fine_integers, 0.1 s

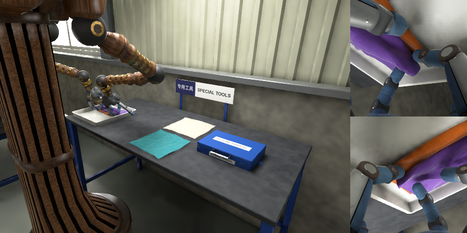R 462 243 33, 38 14 -91, 86 32 41, 27, tips 0 -23 179, 143 0 159, 0 23 179, -145 0 158. L 445 445 39, 40 7 -91, -90 -16 -41, 27, tips 0 23 179, 140 0 163, 0 -23 179, -143 0 159. Base. Camera -353 -1090 579, 69 63 -36, 68 -74 1
46202,24317,3255,16336,23465,4995,2680,0,-2321,17883,14319,-3,15928,10,2319,17885,-14471,-2,15847,44549,44476,3914,-21431,17936,-3771,2696,0,2344,17887,13985,-1,16305,13,-2312,17885,-14289,-3,15945,0,0,0

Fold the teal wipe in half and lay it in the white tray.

46194,24317,3248,16333,23465,4995,2675,0,-2277,17871,14552,-3,15705,10,2415,17930,-14570,-3,15760,44499,44491,3962,-21430,17935,-3773,2606,0,2322,17847,14489,-1,15851,13,-2298,17863,-14490,-3,15774,-9,12,0
